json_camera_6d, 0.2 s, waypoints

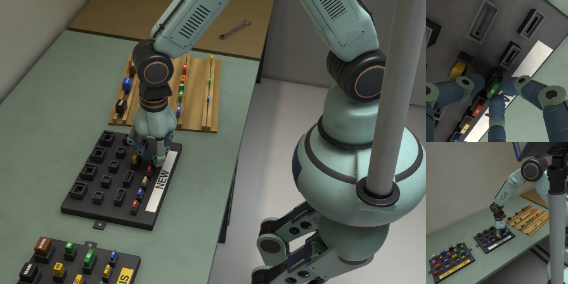R -131 35 1188, -5 76 64, 98 15 -11, 17, tips 0 -23 145, 12 6 146, -11 6 146. Base. Camera 864, 7 -76 -65
{"arm": {"position": [-0.131, 0.035, 1.188], "rotation": [0.176, -0.629, 0.757, 0.983, 0.148, -0.106], "gripper": 0.017, "thumb": [0.000, -0.023, 0.145], "index": [0.012, 0.006, 0.146], "middle": [-0.011, 0.006, 0.146]}, "base": [0.000, 0.000, 0.000]}

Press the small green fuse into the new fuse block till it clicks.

{"arm": {"position": [-0.131, 0.035, 1.188], "rotation": [0.176, -0.629, 0.757, 0.983, 0.148, -0.106], "gripper": 0.017, "thumb": [0.000, -0.023, 0.146], "index": [0.012, 0.007, 0.146], "middle": [-0.012, 0.007, 0.146]}, "base": [0.000, 0.000, 0.000]}
